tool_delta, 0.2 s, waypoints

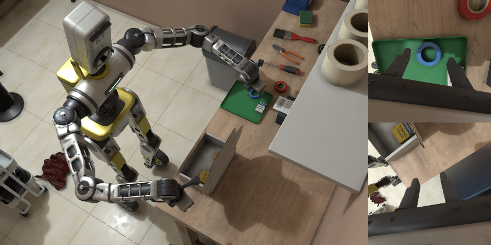R -110 1340 461, 20 97 16, 62 0 -78, 40. L 205 1512 1050, 18 97 18, 69 0 -73, 70. Base. Camera 1560, -7 86 50, 100 9 0

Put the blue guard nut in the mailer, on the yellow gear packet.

R500500500 L497500523500500500500 B500500500
